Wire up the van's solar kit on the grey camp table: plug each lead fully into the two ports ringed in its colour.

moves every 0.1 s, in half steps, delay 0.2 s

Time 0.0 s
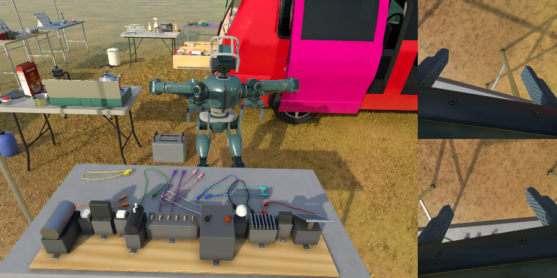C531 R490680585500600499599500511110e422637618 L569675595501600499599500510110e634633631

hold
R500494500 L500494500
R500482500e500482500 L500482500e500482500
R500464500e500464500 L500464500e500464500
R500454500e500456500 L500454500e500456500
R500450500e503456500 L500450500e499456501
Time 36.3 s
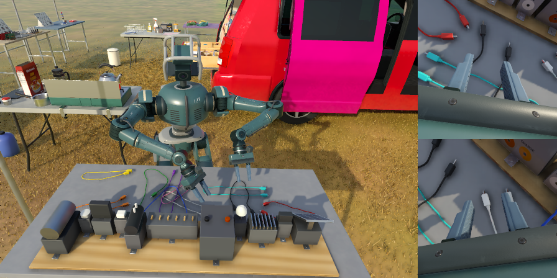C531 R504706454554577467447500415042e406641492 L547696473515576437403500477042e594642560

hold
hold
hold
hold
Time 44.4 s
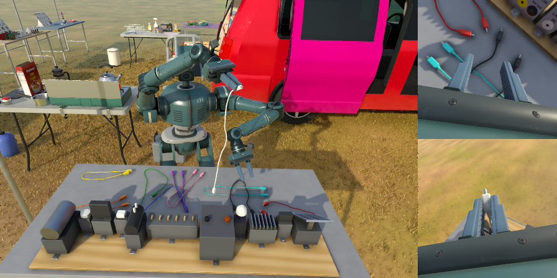C531 R531573448561532428423500436012e437595515 L551694475532576444413500451042e592641553

hold
hold
hold
hold
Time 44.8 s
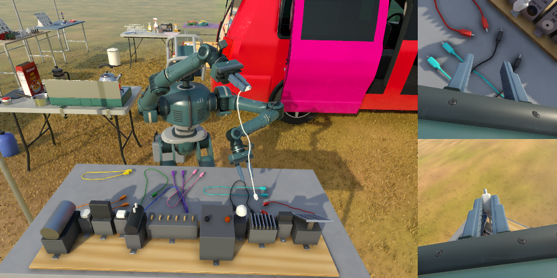C531 R535573447560532427423499436012e448597518 L551693475532576444413500451042e592641553

R494526503504502502500
R487556506507502505500
R473578511508502506500
R459586518510502508500e415494474
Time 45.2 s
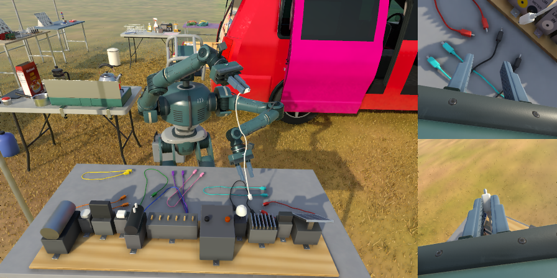C531 R535577447559534427422500437012e445596517 L551693475532576444413500451042e592641553

R445584528511502509500 L500500500
R437578538512502511500
R431572540512502511500
R428568543512502511500
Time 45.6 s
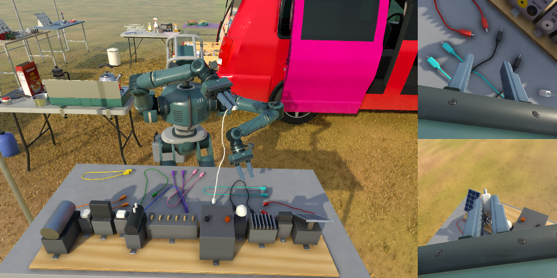C531 R525595452556542429422500438012e427596511 L551694475532576444413500451042e592641553

R427566544512502511500
R426564543512502511500
R426564543511502509500
R424564544511502509500 L496500498500498500540
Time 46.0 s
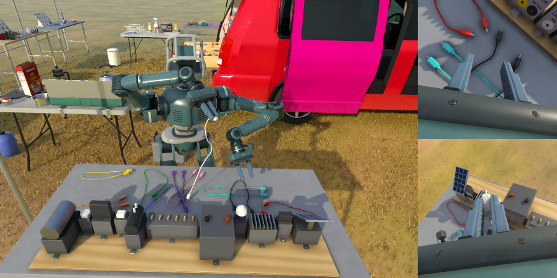C531 R509610461552552432420500439012e409596510 L551694475532576444413500451042e592641553

R424562544514500509500 L476502500503496500540
R426562543514502509500e433516515 L452504500503492500540
R426566543512502511500e438518518 L434504498500490500537
R427568542512502511500e440524517 L421506499500488500500
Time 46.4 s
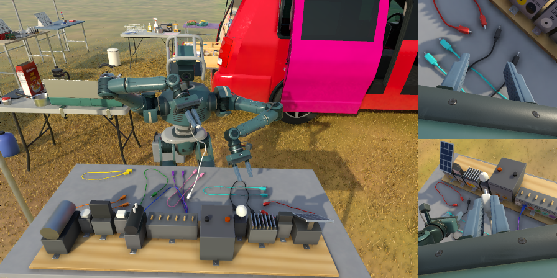C531 R492624470548561436420501440012e392600512 L547694475533577445414500449057e591641551

R433574536514502509500e444530513 L414508500500486500500
R442580531512502508500e453532508 L411508500500486500500
R453586526511502509500e464530502 L415506501500488500500
R465584521510502508500e476528497 L422504500500488500500
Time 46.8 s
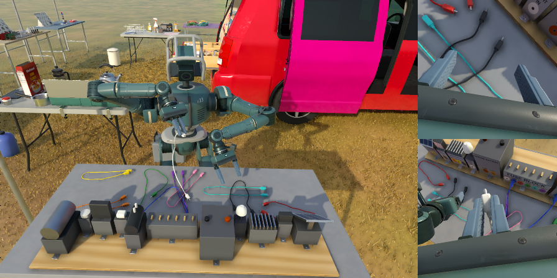C531 R476640479542569442419501442012e379605515 L529695475538577448419500441090e578642537

R474576516510502508500e485526495 L432506499500490500500
R480564513508502506500e489522494 L443506500500492500500
R488536508e494512497 L467502500
R497510503
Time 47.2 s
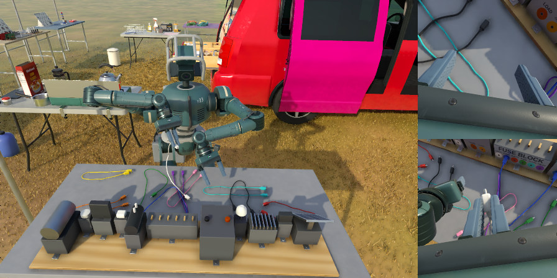C531 R469658483537576446418500443012e373612515 L513697475542577452425500434090e562644527

L500500500
R501500499
hold
hold
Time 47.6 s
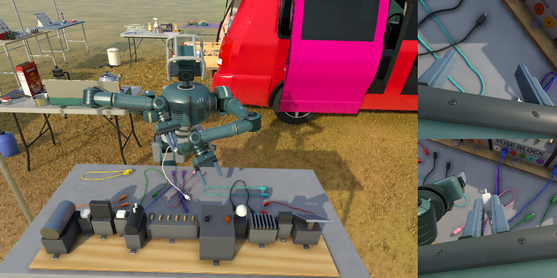C531 R468660484537576447418500443012e372613515 L510697475543577452425500433090e558644525

hold
hold
hold
hold
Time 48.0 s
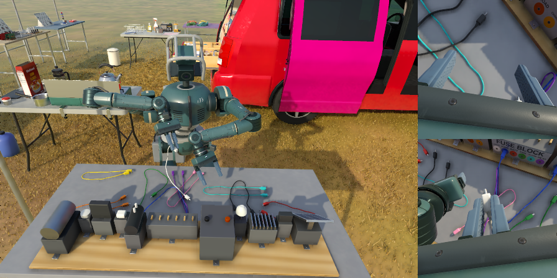C531 R468660484537576447418500443012e372613515 L510697475543577452425500434090e558644525

hold
hold
R478500496500508500500 L490508495500484500460
R454500491500518500500 L479516492501470499460e444496480
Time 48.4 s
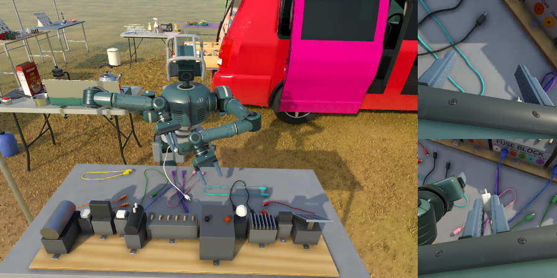C531 R468660484537576447418500443012e372613515 L510697475543577452425500434090e558644525

R436500485500524500500 L474520492501466499460e436490480
R430500485501526501500 L478518490500466500465e440490484
R429500484501528501500 L479520492500466500500e437492487
R427502482500530500500 L479520492500466500500e437494490
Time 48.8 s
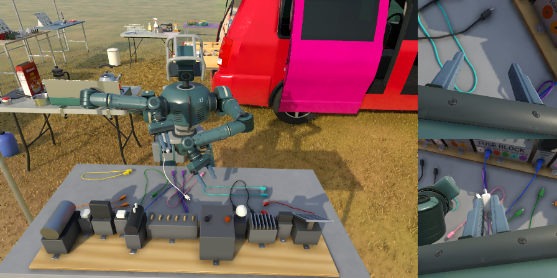C531 R457660481529576442411500455012e367616518 L506700473552577463441501419064e548644521

R431500484500528500500 L482520492500466500500e438502491
R440500487501524501500 L485520492499466499500e444514494
R464500492501514501500 L486526494499466499500
L489526494500468500500
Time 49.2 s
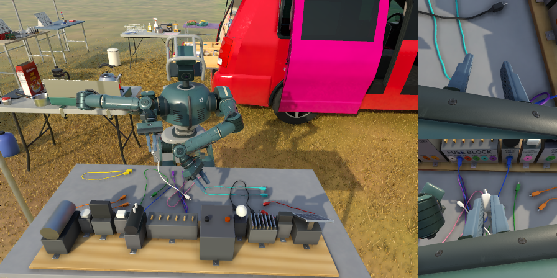C531 R442660477516577438403501475012e359621524 L502704471560577478464501407042e535643519

L494516497500482500500
L500504500500494500500
hold
L500500500
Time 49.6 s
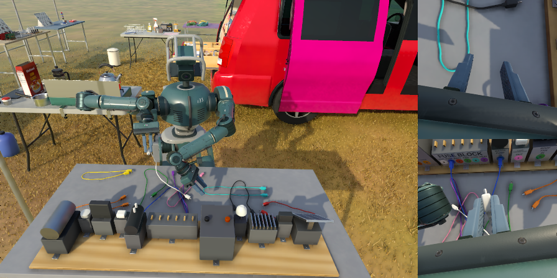C531 R439660477513577438402500479012e357622525 L500709470564576489482500402042e525648518

hold
R496500501500502500500 L494500500500504500500
R473500500499510501500 L474494502500514500500
R452500500497518500500 L452490503499526501500
R462502502499514499500 L437488505499534501500
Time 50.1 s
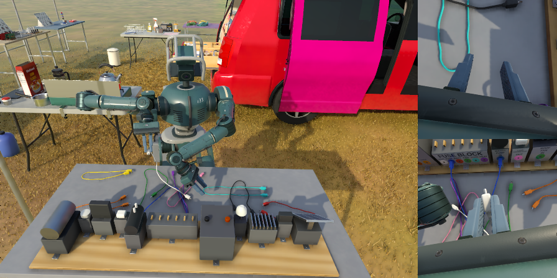C531 R438660477513577438402500479012e357622525 L500709470563577489482501402042e525648518

R487502501500506500500 L435492505500536500500
R500500500 L442504504500534500500
L452514503500528500500
L473512503500516500500
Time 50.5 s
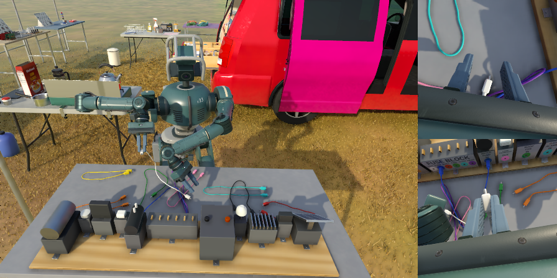C531 R432661477508576436401500488012e354625528 L487706472559577474459500409042e520646519

hold
L500500500
L500500500
L500504500500500500484
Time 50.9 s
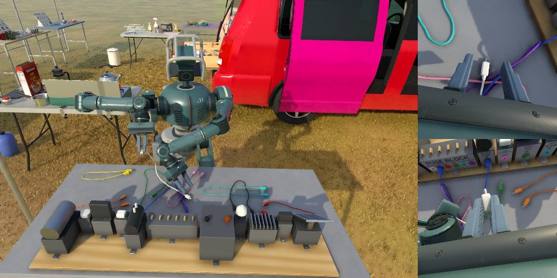C531 R432660477507576436401500488012e354625528 L481708472555576466447500415042e517646519

L506522495501496501500
L510540491501492501500
L509544492500492500500
L504540496499494501500
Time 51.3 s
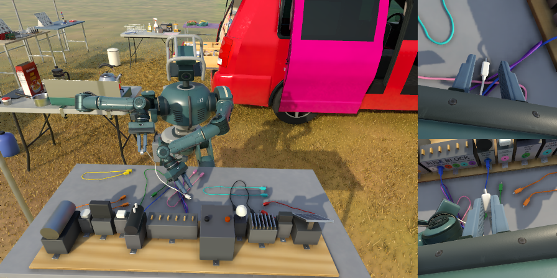C531 R432660477507576436401500488012e354625528 L481710472555577467449500414031e517648519

L501532499
L499524501500500500500
L488514505
L481506509
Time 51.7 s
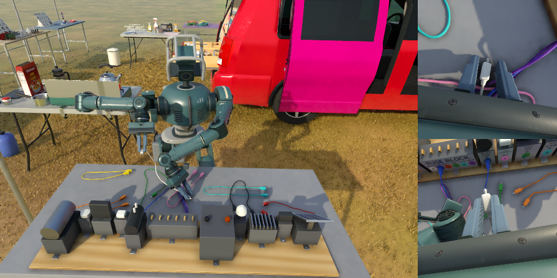C531 R432660477507576436401500488012e354625528 L483719470556577469453499412026e516653520

L485502508
hold
hold
hold
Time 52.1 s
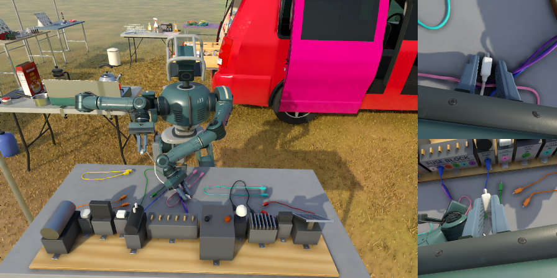C531 R432660477507576436401500488012e354625528 L480721471556577469453500412026e513655520

L491502505
L488502508501500501474
L488502508
L494502505
hold
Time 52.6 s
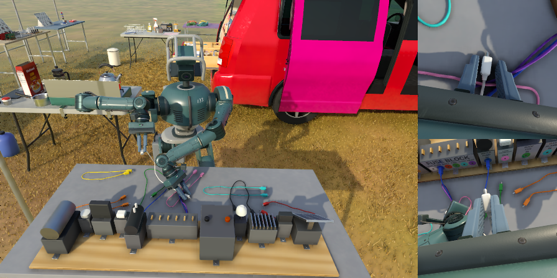C531 R432661477507576436401500488012e354625528 L479721472556577469453499412023e512655520

hold
hold
hold
hold
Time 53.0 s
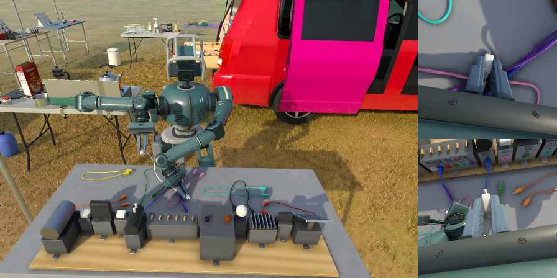C531 R432660477507576436401500488012e354625528 L479721472556577469453499412012e512655520

R517498495 L520482493495500491500
R534498490500502500500e531464475 L540462485491502481500
R547500487 L549450483487506477500
R555504486499502501500 L547448490484510474500
R562508485499502499500 L546444494484514474500
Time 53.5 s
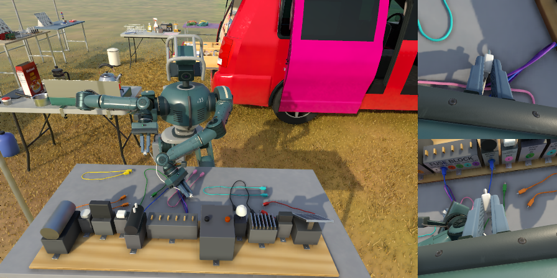C531 R437660476507576436401500489012e357622525 L484716471562570465451500413012e513652520

R566510484499502499500 L547440495486518478500
R567514482 L554430497492522488500
R566518481499502501500e573474458 L561422499499526496500
R565522479497504500500e574480463 L562420500500526500500
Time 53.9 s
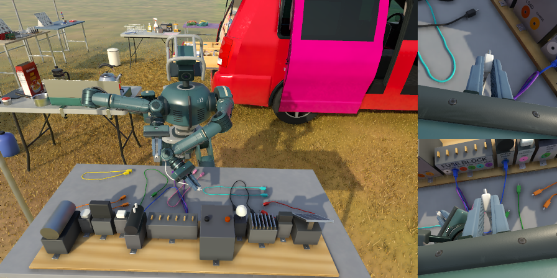C531 R450663472506576435400500491012e370614516 L494703469568554450441499420012e520643519

R562526476499504499500 L564422502500524500500
R559530473 L565424500504524502500
R557532473500502500500 L567426499508526506500
R555536472 L569432499512524511500
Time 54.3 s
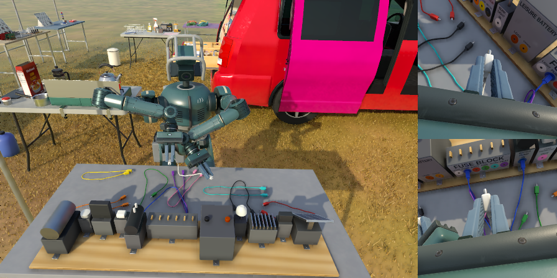C531 R465668467504576435400500493012e387610507 L509685470557553437426500433012e540626522

R551538470499502499500 L574438498516524512500
R547542468499504499500 L577446493519524512500e604476576
R543546467 L581458486521524511500e591490574
R539548465499502501500 L579488471519524509500
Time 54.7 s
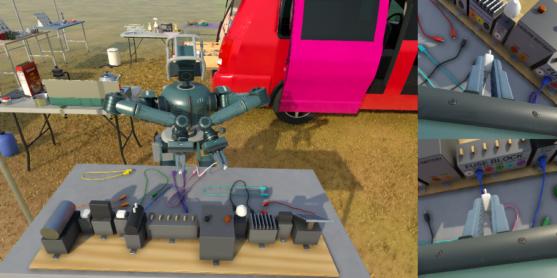C531 R477676461503575434400500495012e400613500 L524671469540564434414500448012e565616535

R534552464497504500500 L573522458517526507500
R530554462e543530485 L551556449508526503500
R526554463500502500500 L525576445501528501500
R519552464500502500500 L504588445499528499500
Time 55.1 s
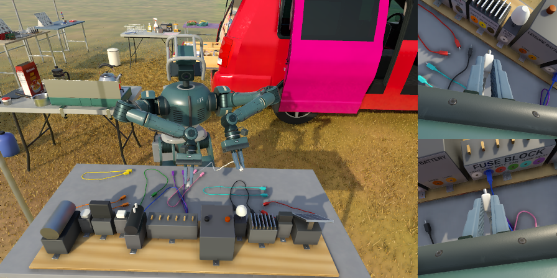C531 R485688453501575434400500498012e412620496 L541670462523575438406500465012e581618548

R514552465499502499500 L491592449499528499500
R510550469499502499500 L484590452499528499500e486548470
R507544475500502500500 L482584457497526500500e482540471
R505540479 L482574462497520500500
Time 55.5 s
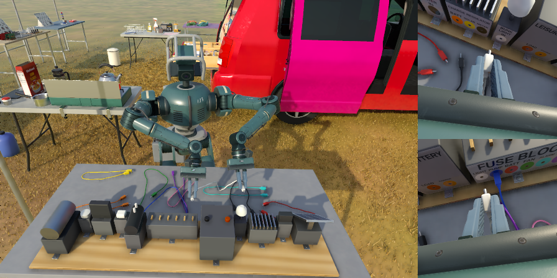C531 R489699445500575433400500500012e420628493 L542689450509575435401500486012e583630544

R502536479 L486564467500516500500
R501530483 L489554473500510500500
R501524489 L493542480
R499514493 L496524490
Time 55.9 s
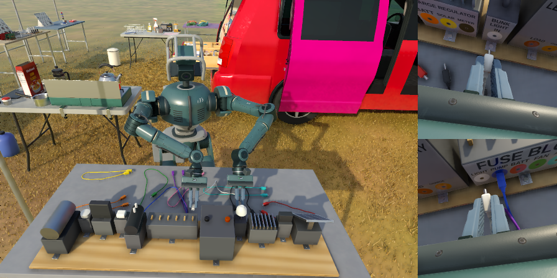C531 R490707441500575433400500500012e423634492 L539703443501575434400500499012e579639538

R500504497
hold
hold
R500500500 L499500499
R502508496 L496508493
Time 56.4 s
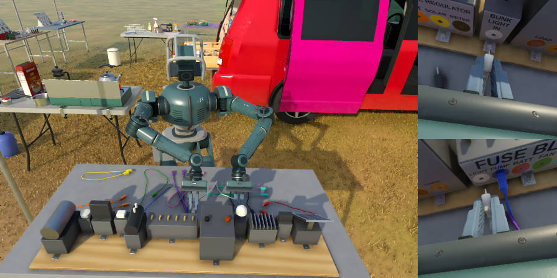C531 R490710439500575433400500500012e424637491 L538709440499574433400500501012e577643536

R503516492 L494516484
R504516486500502500500 L494514478
R502508485 L497506479
R501502486 L499502484
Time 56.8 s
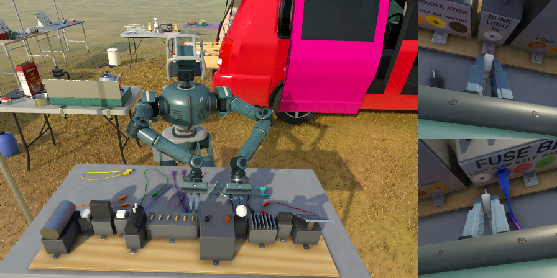C531 R491713438500575434400500500012e425638491 L537711437500574433400500501012e575644535

R501500489 L499500487
R499500490 L499498487
R499500487 L499498487
R499500487 L501500486
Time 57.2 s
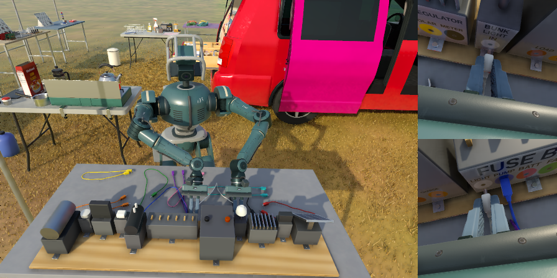C531 R491713435499575433400500501012e426640491 L537712434499574433400500500012e572645532

R501500486 L501500486
R499500484 L501500483
R498498477497500500500 L501498480499500499500
R497498473 L498500480
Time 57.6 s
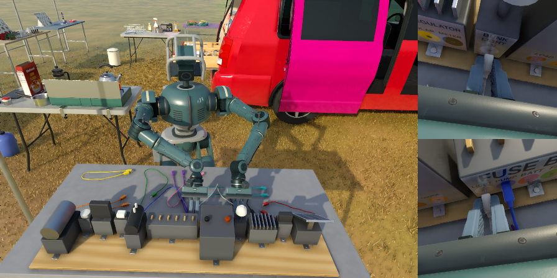C531 R491713433499575434400500501012e426640491 L537712432500575434400500500012e570646531

R497496470 L500500479
R496494471 L500500479
R497496470 L500500476
hold
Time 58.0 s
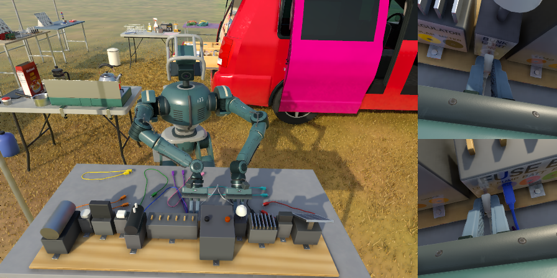C531 R492714432499576435400500501012e427641491 L537711431500576435400501500012e569647530

hold
R496496469 L500500476496500501500
R496496463 L500496473501502501500
R496496460 L499494472507502502500
